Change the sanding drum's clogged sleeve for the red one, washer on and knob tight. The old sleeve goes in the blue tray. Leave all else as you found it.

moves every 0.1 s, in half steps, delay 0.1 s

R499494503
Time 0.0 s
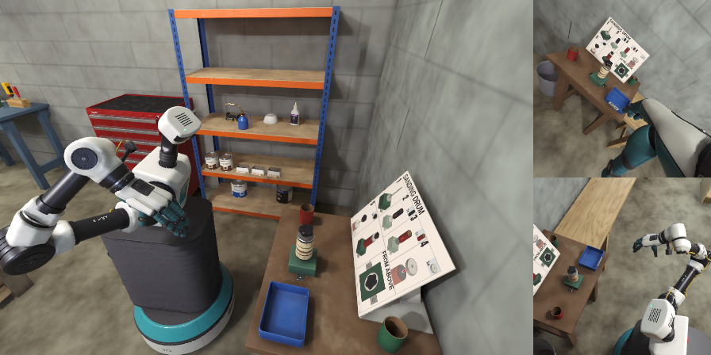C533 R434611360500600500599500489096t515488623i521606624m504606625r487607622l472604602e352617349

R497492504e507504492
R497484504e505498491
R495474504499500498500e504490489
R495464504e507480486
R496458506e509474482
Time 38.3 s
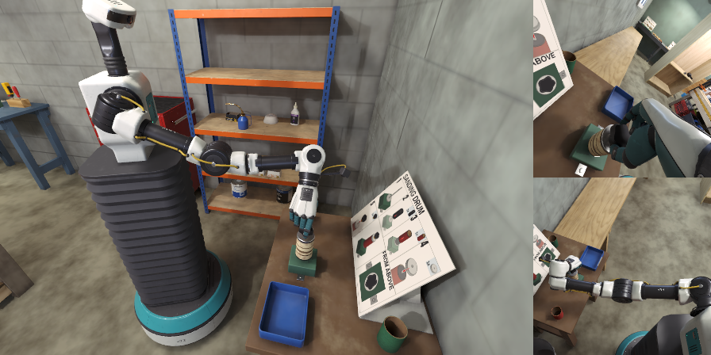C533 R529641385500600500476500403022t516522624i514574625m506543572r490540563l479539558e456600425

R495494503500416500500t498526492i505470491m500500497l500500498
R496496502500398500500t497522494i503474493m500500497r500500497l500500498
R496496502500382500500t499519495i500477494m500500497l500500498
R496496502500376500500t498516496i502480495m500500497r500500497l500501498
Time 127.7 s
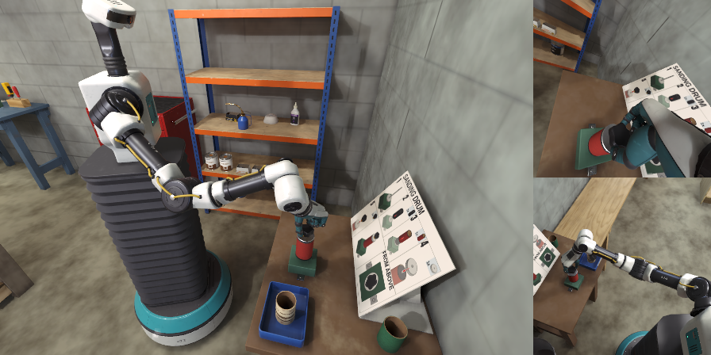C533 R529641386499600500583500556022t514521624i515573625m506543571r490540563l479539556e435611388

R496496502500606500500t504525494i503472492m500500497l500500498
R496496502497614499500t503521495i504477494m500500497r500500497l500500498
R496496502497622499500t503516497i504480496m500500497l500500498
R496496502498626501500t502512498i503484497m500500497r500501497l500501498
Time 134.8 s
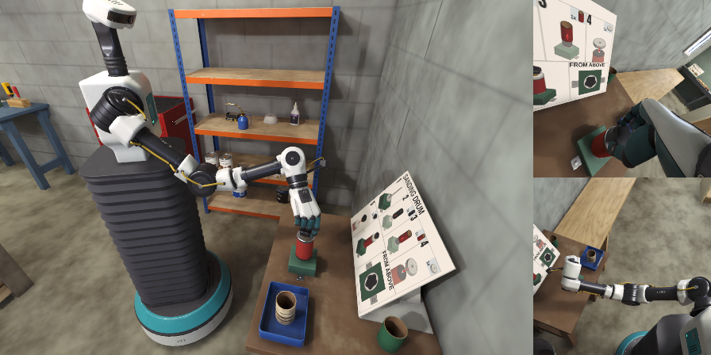C533 R530641386502600500529499404022t521523624i516573626m507545563r490543556l478542551e445616421

R492474502t498487500i499510500m500499503r500499502l500499502
R495458503502500499500t495481499i499516499m500498507r500499504l501498503
R491450504504504485500t495487500i500516499m500498507r500497505l501498505
R481456507505510473500t496495500i500505500m500499507r500499506l500499503
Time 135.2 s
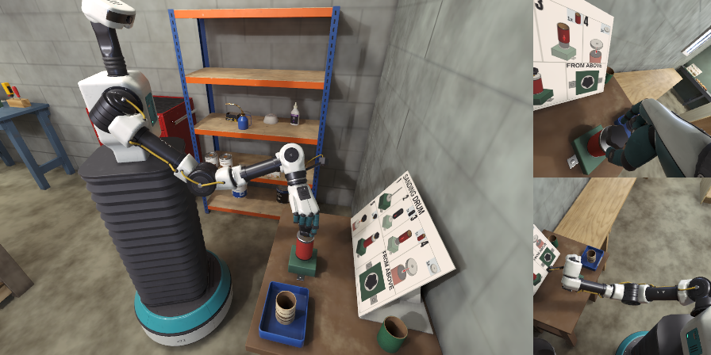C533 R529637386502600500529499404037t520511624i515583626m507544565r490542558l478541553e445615421

R469464508504512467500i500498500m500500505
R460468510505514464500r500501503l500500502
R457472512505514464500t499501500m500500502r500500502
R458476513505514464500i500499500r500500502
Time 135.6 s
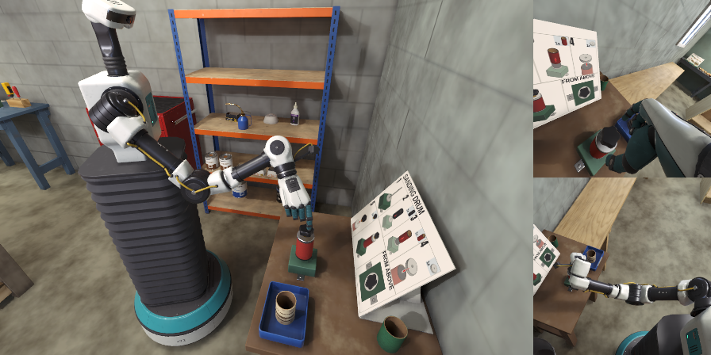C533 R524630388526597502520497402044t516506624i515588625m507543573r490541564l478539557e435625417

R457478516505514464500l500500502
R454480515505514464500
R454482515505514464500
R454484515506512466500l501500501
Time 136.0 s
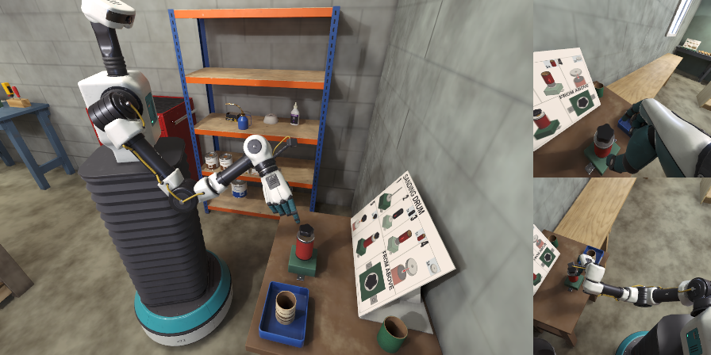C533 R518626390546589502511497401044t515506624i515587625m507543574r490541565l478539559e427631416

R456486514506512466500
R458486513505512469500
R468490511504510476500
R477494508501506484500
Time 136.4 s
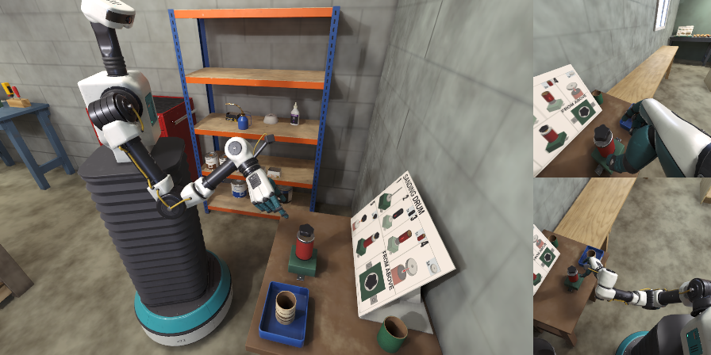C533 R509623392566575500501499400044t515506624i515587625m507543574r490541566l479539559e414638416

R489496505
hold
R499498503
R499498503500500500500
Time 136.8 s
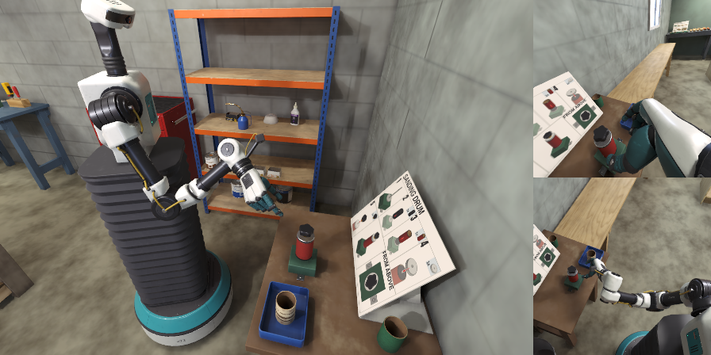C533 R507622393570571499499500400044t515506624i515587625m507543574r490541566l479539559e411639417

hold
hold
hold
hold
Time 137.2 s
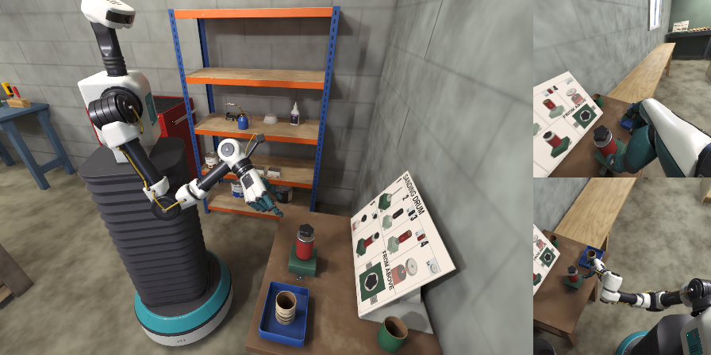C533 R507622393570571499499500400044t515506624i515587625m507543574r490541566l479539559e411639417

hold
hold
hold
hold
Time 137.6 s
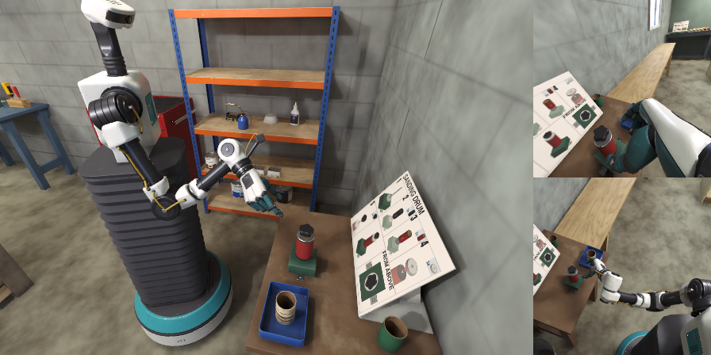C533 R507622393570571499499500400044t515506624i515587625m507543574r490541566l479539559e411639417

done
